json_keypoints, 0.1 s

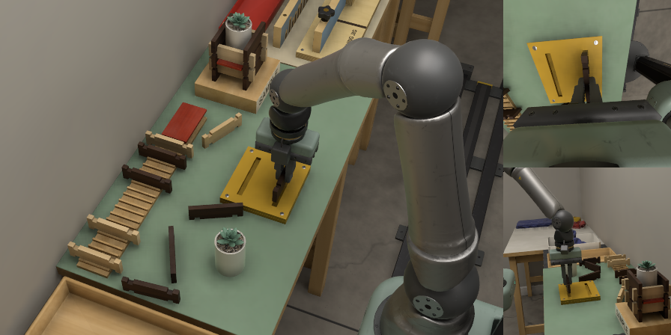R 371 -195 57, 0 0 -100, -100 -1 0, 8. Camera 113 688 1135, 23 -61 -76, -93 -37 2
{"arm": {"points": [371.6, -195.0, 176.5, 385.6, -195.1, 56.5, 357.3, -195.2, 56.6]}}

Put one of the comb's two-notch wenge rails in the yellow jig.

{"arm": {"points": [371.6, -194.9, 173.0, 381.6, -195.0, 53.0, 361.6, -195.1, 53.0]}}
